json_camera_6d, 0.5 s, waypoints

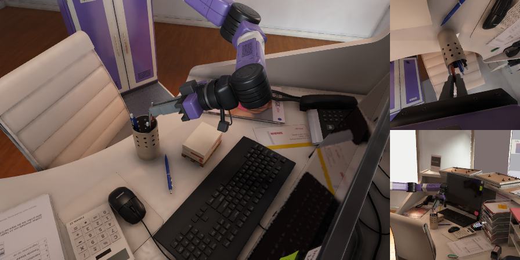R -103 -56 649, -86 14 50, -33 59 -74, 10. Camera 621, 4 -67 -74
{"arm": {"position": [-0.103, -0.056, 0.649], "rotation": [0.397, 0.797, 0.456, -0.331, 0.587, -0.738], "gripper": 0.010}}

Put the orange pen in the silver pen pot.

{"arm": {"position": [-0.105, -0.035, 0.669], "rotation": [0.397, 0.794, 0.461, -0.329, 0.591, -0.736], "gripper": 0.025}}
